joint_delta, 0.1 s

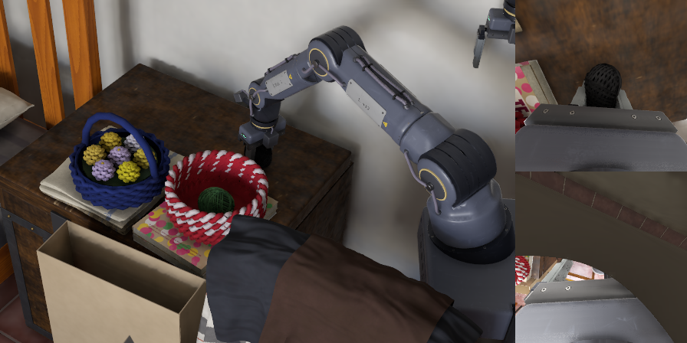R joints -44 41 -7 77 -11 74 43, 441 67 1012, 0 0 -100, 0 -100 0, 110. L joints 39 66 -13 57 -3 37 1, 487 588 645, 9 6 -99, 67 -74 2, 41. Torso joints 478. Camera -1143 495 2038, 75 4 -66, 9 -99 4

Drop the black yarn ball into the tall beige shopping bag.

R500500500501500500500500 L479445486564503495527499
